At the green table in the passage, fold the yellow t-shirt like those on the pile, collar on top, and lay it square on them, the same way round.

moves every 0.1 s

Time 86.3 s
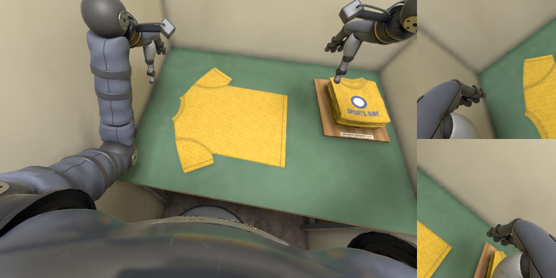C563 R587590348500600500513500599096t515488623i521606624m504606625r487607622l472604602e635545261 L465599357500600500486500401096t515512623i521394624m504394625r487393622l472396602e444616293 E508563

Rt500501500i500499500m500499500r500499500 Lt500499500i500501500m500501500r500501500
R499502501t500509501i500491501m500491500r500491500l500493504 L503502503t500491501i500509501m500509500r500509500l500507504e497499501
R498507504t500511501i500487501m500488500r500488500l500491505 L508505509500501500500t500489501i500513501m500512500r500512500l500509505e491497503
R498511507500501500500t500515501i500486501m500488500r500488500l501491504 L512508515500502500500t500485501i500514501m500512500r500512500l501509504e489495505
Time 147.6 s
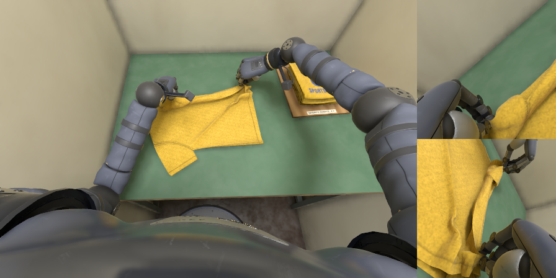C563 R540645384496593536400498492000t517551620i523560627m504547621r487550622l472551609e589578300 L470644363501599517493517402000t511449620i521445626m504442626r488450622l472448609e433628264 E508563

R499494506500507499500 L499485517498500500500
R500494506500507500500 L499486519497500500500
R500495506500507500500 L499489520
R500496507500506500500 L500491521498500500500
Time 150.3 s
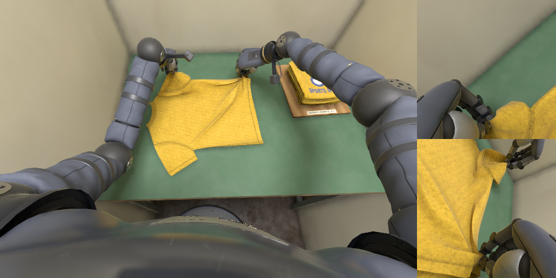C563 R540642392507593536402500519000t517551620i523560627m504547621r487550622l472551609e587575302 L469637388501600506494506400000t511449620i521445626m504442626r488450622l472448609e440617290 E508563

R501499490502499500500 L500499490501500500500e491503493
R502498486503498500500 L501499486502500500500e489505489
R502499484503498499500 L501499483
R501500483503498500500 L500499482501500500500
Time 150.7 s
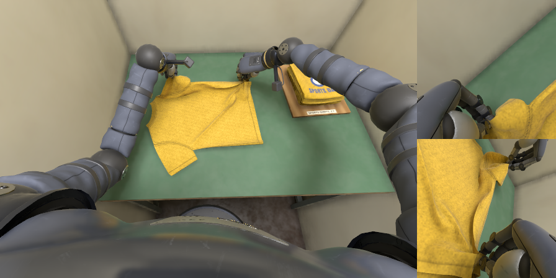C563 R541641386506592540401500516000t517551620i523560627m504547621r487550622l472551609e595574299 L469636382500600509493509401000t511449620i521445626m504442626r488450622l472448609e437619286 E508563

R502500483504497500500 L500501482502500500500
R502502482504497500500e519496491 L501503481502500500500
R502503482504497500500 L501504480502500500500
R502504482505497499500 L501505480502500500500
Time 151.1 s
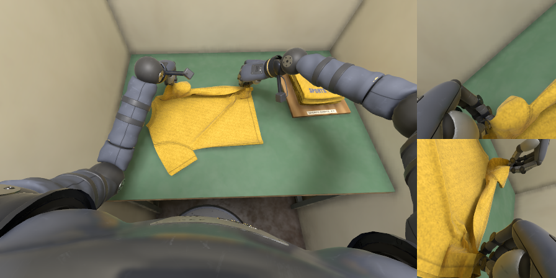C563 R541642379505589545401499512000t517551620i523560627m504547621r487550622l472551609e603573294 L469637374500599511493511401000t511449620i521445626m504442626r488450622l472448609e435623278 E508563

R501506482505497499500 L501507480502500499500
R501507484505497500500 L501509481502500499500
R502509485504497500500 L500511482502500500500
R502510486504498500500 L500513483502500500500
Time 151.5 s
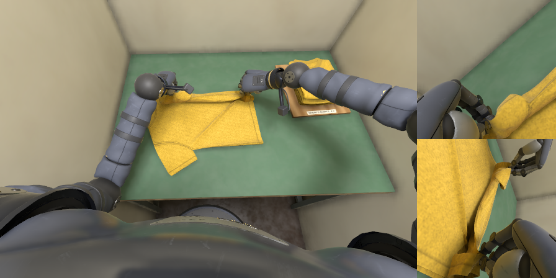C563 R542645372503586552400499508000t517552620i523560627m504547621r487550622l472551609e609574290 L470641366501599515493515401000t511449620i521445626m504442626r488450622l472448609e433627269 E508563

R501511487505498499500 L500513484502500500500
R501511488505497499500 L500514485502500500500
R501511490504497500500 L500515486502500500500
R501511492503498500500 L501514488502500500500
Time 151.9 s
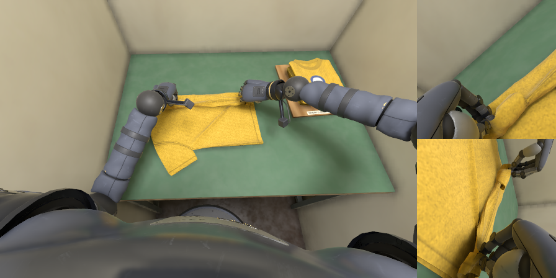C563 R542650367502581558400499504000t517552620i523561627m504547621r487550622l472551609e612576286 L470648359501598518493518402000t511449620i521445626m504442626r488450622l472448609e432629259 E508563

R501511493503498500500 L501513490502500500500
R501510494503498500500 L500512492
R501509495503499499500 L500511493501500500500
R501505497 L501506496
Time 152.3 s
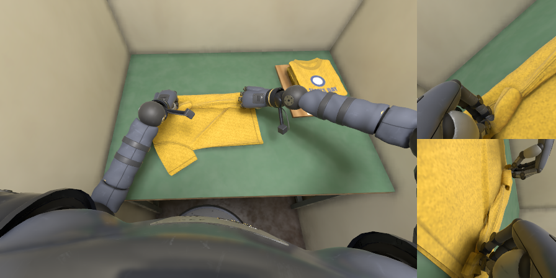C563 R543654365501579562400500501000t517552620i523561627m504547621r487550622l472551609e613579284 L470653356501598520493520402000t511449620i521445626m504442626r488450622l472448609e431630253 E508563

hold
R500500500 L500500500
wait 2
Lt508478488
Rt501512493i497481492m500503501r500503500l500503500 Lt507487494i499514494m501508496r500497500l500497500
Rt499494501i498492496m500510503r500508500l500508500 Lt505505501i500502498m500501498r500492500l500492500
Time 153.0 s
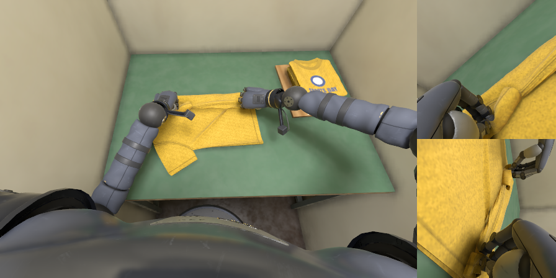C563 R543654365501579562400500502000t517551620i522561627m504548622r487551622l472553609e613579284 L470653356501598520493520402000t511449620i521445626m504442626r488449622l472447609e431630253 E508563

Rt498481504i498501498m500513503r500509500l500511500 Lt504518504i500494499m500497499r500491500l500490500
Rt499478505m500513503r500508499l500508500 Lt504521505i499492500m500496499r500492499l500492500
Rt499479505i499503500r500507500l500507500 Lt505520504i499492500r500493500l501494500
Rt500492502 Lt501508501i500497500m500498500
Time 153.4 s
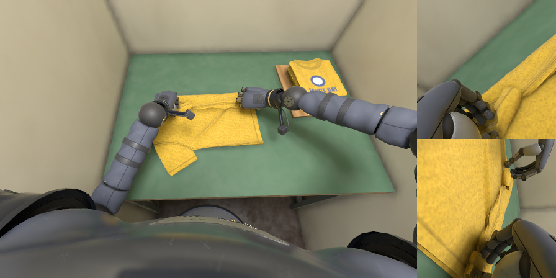C563 R543654365501579562400500502015t515531624i521562625m504562625r487560621l472563609e613579284 L470653356501598520493520402016t515469624i521438625m504438625r488440621l472437609e431630253 E508563

Rt500499500i500501500 Lt500501500
Rt500499499i501503500m500504500r500505500l501504500 Lt499502500i500496500m500496500r500495500l500494500
Rt500495499i501507500m500507500r500507500l501507500 Lt499505500i500494500m500493500r500493500l500493500
Rt500495500
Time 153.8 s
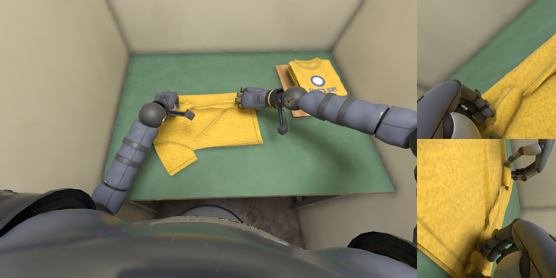C563 R543654365501579562400500502026t515526624i521567625m504567625r487568622l473570609e613579284 L470653356501598520493520402027t515474624i521432625m504432625r488432622l473430609e431630253 E508563

Ri500504500 Lt500503500
Rt500497500i500503500m500503500r500503500l500503500 Lt500503500i500496500m500497500r500496500l500496500
R500498500 L500498500t500503500m500497500
R500495500t500498500e501495502 L500496500t500504500i500496500m500496500r500496500l500496500
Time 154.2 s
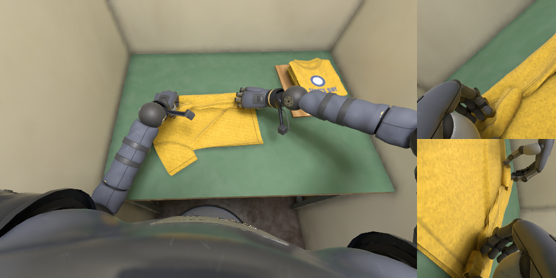C563 R543654365501579561400500502033t515523624i521571625m504571625r487571622l473573609e613579284 L470653356501598520493520402034t515478624i521428625m504428625r488428622l473426609e431630253 E508563

R500491498e504491501 L500491500t500504500i500497500m500497500r500497500l500497500
R500488496e505490500 L500488500
R500488496498500501500e504491500 L500489500499500500500
R499488496495501501500e503491501 L500490500498501500500
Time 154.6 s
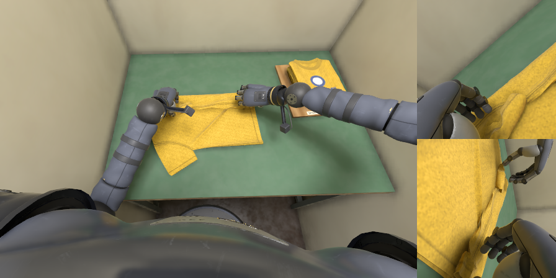C563 R543649363501580560400500502034t515522624i521571625m504571625r487572622l473574609e615575284 L470648356502598519493519402040t515481624i521426625m504426625r488425622l473424609e431629254 E508563

R498487496493502501500 L500491501498502501500
R497486495492502501500 L501490502497503501500
R497485492491502501500 L502489502497503500500
R496486489490502501500 L503488501497503500500
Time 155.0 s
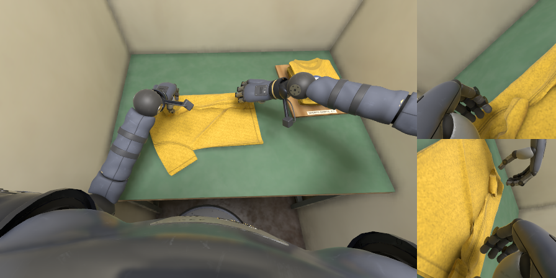C563 R542644360501586551400499505034t515522624i521571625m504571625r487572622l473574609e616571285 L471644356501599516489516402040t515481624i521426625m504426625r488425622l473424609e430629259 E508563

R494486488489503501500 L504488502496502500500
R493488486489503501500 L504490503496502500500
R492491484489503501500 L505492503496503500500
R492493482490503501500 L506492503496503501500
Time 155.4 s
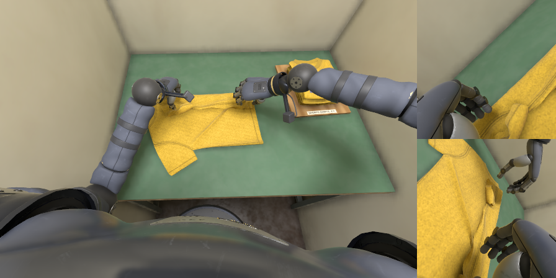C563 R539639353502594534401498510034t515522624i521571625m504571625r487572622l473574609e616567285 L473639357502600509485509402040t515481624i521426625m504426625r488425622l473424609e431627265 E508563

R491494482491502501500 L507493503497503501500
R492496483491502501500e500493502 L507495503497502500500
R493498484492502501500 L505496503498502500500
R493499487494501501500 L504497503498502500500
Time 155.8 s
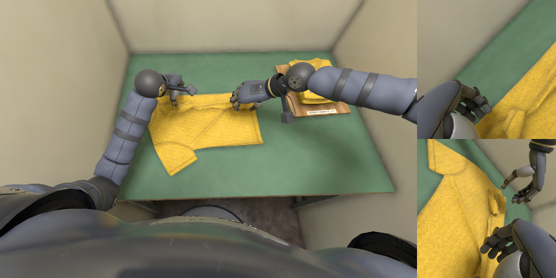C563 R535637345501597523401498513034t515522624i521571625m504571625r487572622l473574609e616564286 L475637358501600505482506402040t515481624i521426625m504426625r488425622l473424609e433626270 E508563

R496500492
R498500497499500500500
hold
L500500500
E499500
E487498
